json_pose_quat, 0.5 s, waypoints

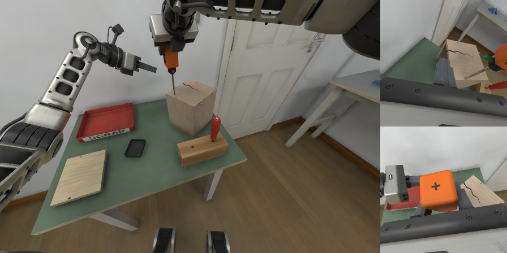R 585 96 355, 70 33 -64, 43 -90 1, 42. L 639 181 269, 52 -69 -49, -73 -66 16, 0. Base. Head 3 46. Camera 119 4 476, 70 3 -72, 5 -100 0
{"right": {"position": [0.585, 0.096, 0.355], "rotation": [0.091, -0.882, -0.202, -0.416], "gripper": 0.042}, "left": {"position": [0.639, 0.181, 0.269], "rotation": [0.264, 0.805, -0.314, 0.429], "gripper": 0.000}, "base": [0.000, 0.000, 0.000], "head": [0.049, 0.798]}

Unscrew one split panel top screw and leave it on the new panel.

{"right": {"position": [0.585, 0.096, 0.346], "rotation": [0.088, -0.887, -0.205, -0.404], "gripper": 0.032}, "left": {"position": [0.640, 0.181, 0.268], "rotation": [0.264, 0.805, -0.314, 0.428]}}
